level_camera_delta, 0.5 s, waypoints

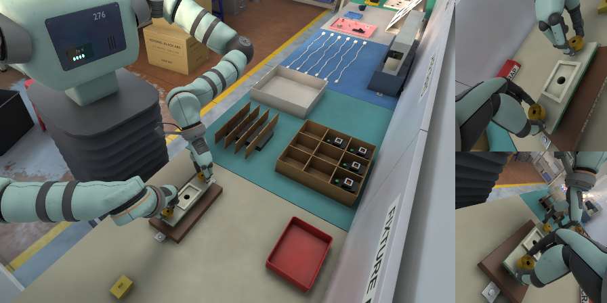R -127 589 372, 0 100 -1, 48 1 88, 15, tips 15 21 104, 14 59 106, 5 37 56. L -50 588 489, 0 100 1, -60 -1 80, 15, tips 11 -20 104, 13 -59 105, 5 -36 56. Base. Camera 657, 2 71 71, 100 -3 0

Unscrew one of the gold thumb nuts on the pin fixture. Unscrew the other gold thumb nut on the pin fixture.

R500499500501613500504t498499500i499501500m500500507 L500501501499613501503t502501500i500499500m500500506 B500500500
